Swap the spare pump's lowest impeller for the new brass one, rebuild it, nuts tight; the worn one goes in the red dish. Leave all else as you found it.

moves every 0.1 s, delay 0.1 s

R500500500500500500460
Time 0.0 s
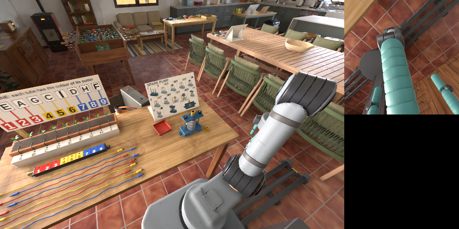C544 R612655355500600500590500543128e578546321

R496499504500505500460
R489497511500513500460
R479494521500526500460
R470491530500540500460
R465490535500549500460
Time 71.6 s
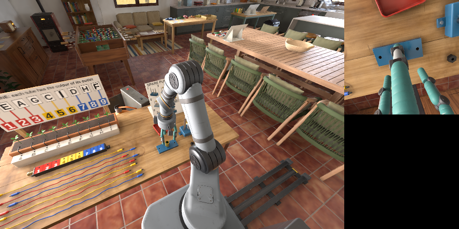C544 R491670380500600501556499583071e509550349

R524459521
R529464525
R533469527
R536475530
R538481532
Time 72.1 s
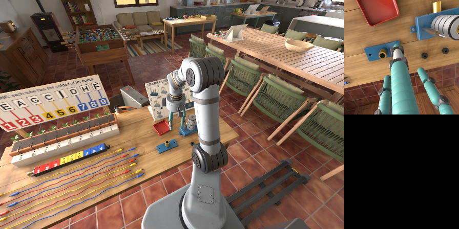C544 R505648391500600500556500583071e522545343

R539487534
R540492534
R539500533
R535508530
R526516522
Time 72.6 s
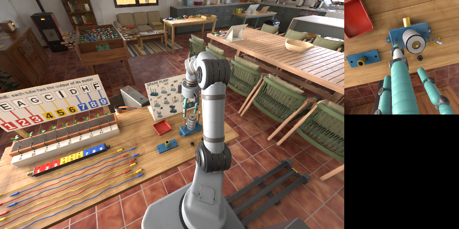C544 R525642408500600500556501583071e531550353

R516522513
R507529506
R502535502
R499538500
R500538500
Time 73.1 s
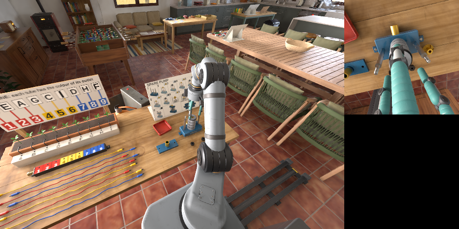C544 R533656415500600499556500583071e534557362

R500538500
R500538500
R500536500
R500531500
R500522499
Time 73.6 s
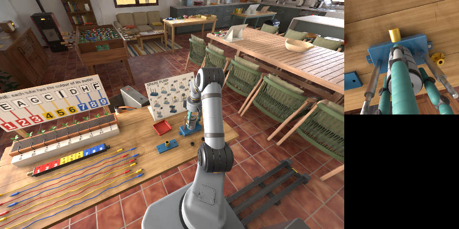C544 R533676415500600500556500583071e534565370

R499513500501500500478
R499507500
R500503500
hold
hold
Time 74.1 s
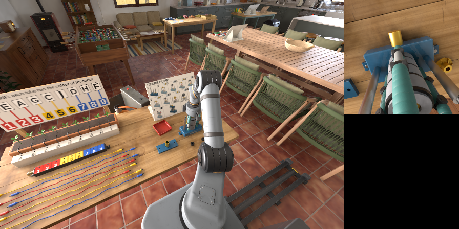C544 R533684415500600500556499583060e534569372

R500500500
hold
R500500500500500500492
hold
hold
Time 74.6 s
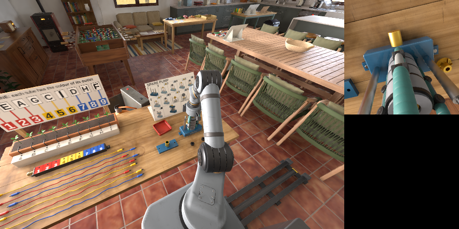C544 R533684415500600500556499583056e534569372

R500492500
R500482500
R500470500
R500461500
R500458500
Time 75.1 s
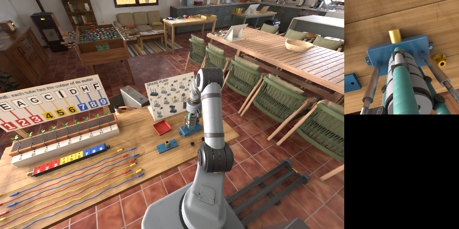C545 R533675415500600501556499583056e534565369

R500459500
R500460500
R500460500
R500462500
R501464500
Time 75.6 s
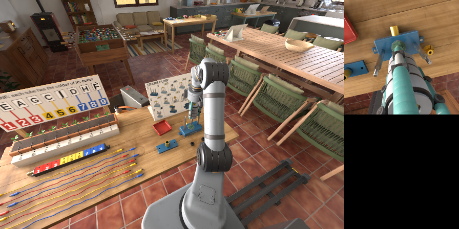C545 R533653415500600501556499583056e534556361

R509471500
R519478499
R533487498
R544495497
R550504497e531506499
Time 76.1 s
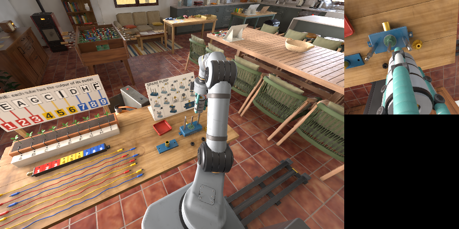C545 R544641414501600500556499583056e538553357

R551511497
R550517497
R547521497
R543527497
R540531498
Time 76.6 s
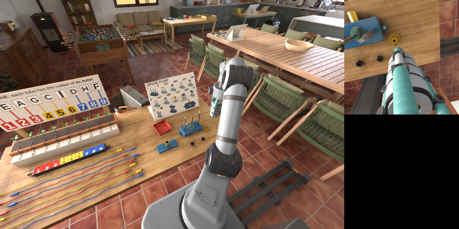C545 R570650412500600500556500583056e554557358

R537536498
R532540498
R526544498
R520545499
R513542499
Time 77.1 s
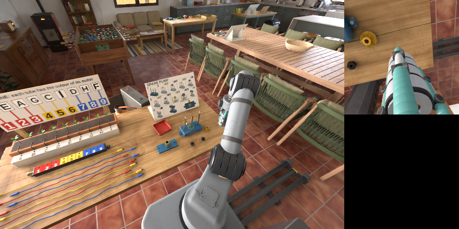C545 R588673411500600500556500583056e567569363

R507536500
R503528500
R500519500
R499512500
R499508500
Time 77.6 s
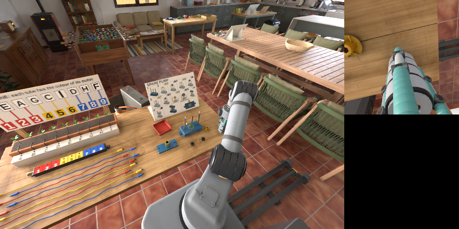C545 R591690411500600500556500583056e571579368

R499505500
R500503500
hold
hold
R500500500500500500510
